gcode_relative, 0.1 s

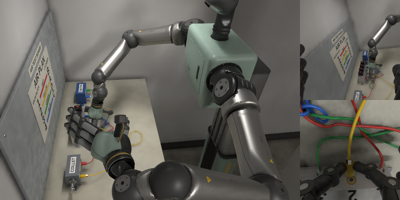R 598 -180 932, 27 6 -96, -7 100 4, 8, tips 0 -14 144, 23 78 145, 0 12 146, -23 80 144. L 511 359 1484, 28 -96 -10, -91 -23 -34, 126, tips 0 76 145, 23 -74 147, 0 -74 147, -23 -74 147. Base. Camera 472 839 1939, -15 -76 -63, -99 15 5

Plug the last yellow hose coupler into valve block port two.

T1 G91 G1 X1.1 Y0.0 Z0.1 A0.0 B0.0 C0.0 S0.0
